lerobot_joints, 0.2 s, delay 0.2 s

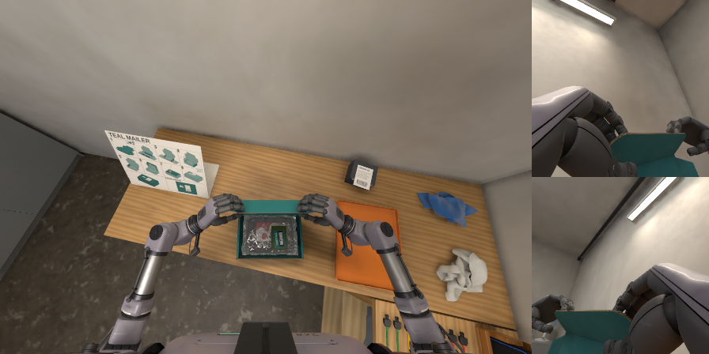R joints -23 32 116 139 -52 -81, 326 -121 1084, 21 92 -33, 44 22 87, 27, tips 14 25 124, 22 67 125, 5 67 125, -12 64 121, -32 66 110. L joints -23 24 119 127 -53 -74, 326 89 1083, 20 -92 -34, -44 22 -87, 29, tips 15 -26 124, 23 -71 123, 5 -68 125, -12 -66 121, -32 -66 110. Torso joints 598. Base. Head 0 69. Camera 216 0 1685, 36 0 -93, 0 -100 0
{"right_j1.pos": -22.7, "right_j2.pos": 31.9, "right_j3.pos": 115.9, "right_j4.pos": 138.6, "right_j5.pos": -52.1, "right_j6.pos": -80.8, "right_grip.pos": 28, "right_thumb_x.pos": 14.4, "right_thumb_y.pos": 25.3, "right_thumb_z.pos": 124.0, "right_index_x.pos": 22.3, "right_index_y.pos": 67.1, "right_index_z.pos": 125.2, "right_middle_x.pos": 5.0, "right_middle_y.pos": 66.6, "right_middle_z.pos": 125.2, "right_ring_x.pos": -12.3, "right_ring_y.pos": 64.2, "right_ring_z.pos": 121.4, "right_little_x.pos": -32.1, "right_little_y.pos": 66.5, "right_little_z.pos": 110.4, "left_j1.pos": -22.7, "left_j2.pos": 24.0, "left_j3.pos": 119.2, "left_j4.pos": 127.3, "left_j5.pos": -52.5, "left_j6.pos": -74.0, "left_grip.pos": 30, "left_thumb_x.pos": 14.7, "left_thumb_y.pos": -25.7, "left_thumb_z.pos": 124.1, "left_index_x.pos": 22.7, "left_index_y.pos": -71.0, "left_index_z.pos": 123.2, "left_middle_x.pos": 5.0, "left_middle_y.pos": -68.0, "left_middle_z.pos": 125.0, "left_ring_x.pos": -12.5, "left_ring_y.pos": -66.1, "left_ring_z.pos": 121.4, "left_little_x.pos": -32.0, "left_little_y.pos": -65.7, "left_little_z.pos": 109.7, "t1.pos": 598.2, "forward.pos": 0.0, "left.pos": 0.0, "turn_left.pos": 0.0, "pan.pos": 0.0, "tilt.pos": 68.8}

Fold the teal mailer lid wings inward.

{"right_j1.pos": -25.0, "right_j2.pos": 42.9, "right_j3.pos": 115.9, "right_j4.pos": 148.7, "right_j5.pos": -47.7, "right_j6.pos": -75.8, "right_grip.pos": 32, "right_thumb_x.pos": 15.4, "right_thumb_y.pos": 24.2, "right_thumb_z.pos": 124.0, "right_index_x.pos": 22.5, "right_index_y.pos": 70.2, "right_index_z.pos": 125.2, "right_middle_x.pos": 5.0, "right_middle_y.pos": 69.6, "right_middle_z.pos": 125.2, "right_ring_x.pos": -13.0, "right_ring_y.pos": 69.3, "right_ring_z.pos": 121.7, "right_little_x.pos": -33.1, "right_little_y.pos": 70.5, "right_little_z.pos": 109.4, "left_j1.pos": -24.5, "left_j2.pos": 36.6, "left_j3.pos": 119.1, "left_j4.pos": 138.3, "left_j5.pos": -46.9, "left_j6.pos": -68.7, "left_grip.pos": 32, "left_thumb_x.pos": 14.7, "left_thumb_y.pos": -23.7, "left_thumb_z.pos": 124.1, "left_index_x.pos": 22.7, "left_index_y.pos": -70.0, "left_index_z.pos": 125.2, "left_middle_x.pos": 5.0, "left_middle_y.pos": -69.0, "left_middle_z.pos": 125.0, "left_ring_x.pos": -13.2, "left_ring_y.pos": -69.7, "left_ring_z.pos": 121.2, "left_little_x.pos": -32.7, "left_little_y.pos": -70.8, "left_little_z.pos": 109.8, "t1.pos": 598.3, "forward.pos": 0.0, "left.pos": 0.0, "turn_left.pos": 0.0, "pan.pos": -0.1, "tilt.pos": 68.8}
